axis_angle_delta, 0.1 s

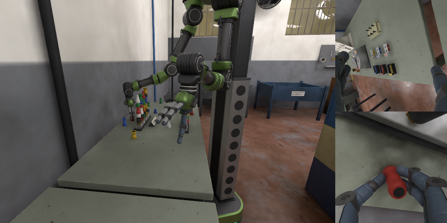R 532 -282 32, -9 17 -98, -6 98 18, 17, tips 0 -17 146, 12 17 147, -12 17 148. L 405 523 242, 52 49 -70, -51 -47 -72, 126, tips 0 75 145, 12 -74 147, -12 -74 147. Base. Camera 524 1011 462, -20 -93 -29, -98 21 0

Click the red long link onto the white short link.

right position: 0.0 0.0 -0.1; gripper: 0.0; thumb: 0.0 1.6 -0.7; index: 0.0 -1.3 -0.5; middle: 0.0 -1.1 -0.5
left position: 0.0 0.0 0.0
base: 0.0 0.0 0.0
